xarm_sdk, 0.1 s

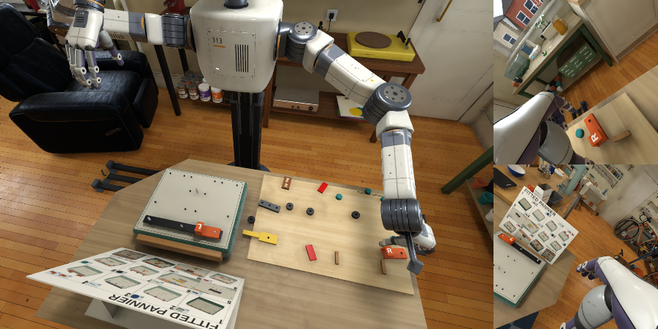R 407 -265 451, 0 0 -100, 100 0 0, 96, tips 15 -12 123, 21 106 124, 4 106 125, -13 107 122, -28 104 102. L 570 602 102, -13 -3 -99, 11 -99 1, 59, tips 15 4 124, 15 -97 125, 6 -44 75, -10 -40 66, -22 -39 60. Base. Camera 889 216 772, -61 -14 -78, -21 98 -1
right.set_servo_cartesian([407.4, -265.0, 450.7, 180.0, 0.0, 90.0])
right.set_gripper_position(850)
right.move_thumb(15.0, -12.0, 123.1)
right.move_index(21.1, 105.7, 124.2)
right.move_middle(4.0, 106.3, 125.3)
right.move_ring(-12.5, 106.7, 121.6)
right.move_little(-28.1, 104.4, 102.2)
left.set_servo_cartesian([569.6, 602.0, 102.4, 179.2, 7.5, 6.2])
left.set_gripper_position(525)
left.move_thumb(14.6, 3.8, 124.2)
left.move_index(15.2, -97.0, 125.4)
left.move_middle(5.9, -43.9, 74.7)
left.move_ring(-10.0, -40.2, 65.9)
left.move_little(-21.5, -38.8, 59.6)
base.move(0.0, 0.0, 0.0)

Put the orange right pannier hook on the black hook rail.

right.set_servo_cartesian([407.6, -265.1, 450.4, 180.0, 0.0, 90.0])
left.set_servo_cartesian([567.1, 622.3, 72.8, 180.1, 7.8, 10.6])
left.set_gripper_position(524)
left.move_thumb(14.5, 4.0, 124.1)
left.move_index(15.2, -96.3, 125.9)
left.move_middle(6.0, -43.9, 74.1)
left.move_ring(-10.1, -40.2, 65.3)
left.move_little(-20.9, -39.3, 59.8)
base.move(0.0, -0.1, 0.0)
